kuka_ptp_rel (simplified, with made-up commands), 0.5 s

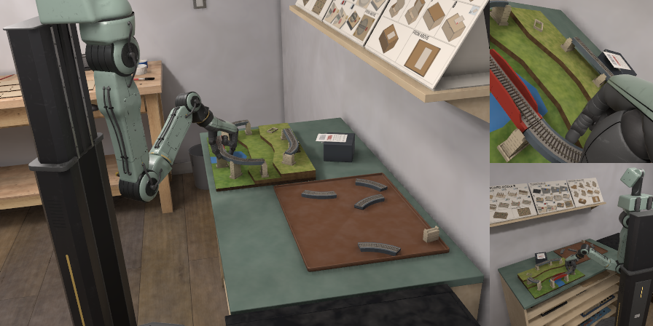R joints -73 -3 129 -20 -92 27, 261 399 93, 2 3 -100, 77 63 3, 17, tips 19 31 149, 20 79 150, 8 54 76, -14 51 68. Torso joints 705. Base. Camera 744 -1348 876, -21 88 -42, 98 20 -6

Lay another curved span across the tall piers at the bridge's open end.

PTP_REL {A1 4.54, A2 4.34, A3 2.24, A4 -0.97, A5 -6.69, A6 -0.79}
GRIP(25.0)
SET_thumb({thumb_x -0.2, thumb_y -3.6, thumb_z 0.0})
SET_index({index_x -0.5, index_y 5.9, index_z 0.2})
SET_middle({middle_x 0.1, middle_y -0.8, middle_z 9.4})
SET_ring({ring_x 0.1, ring_y -1.8, ring_z 10.7})
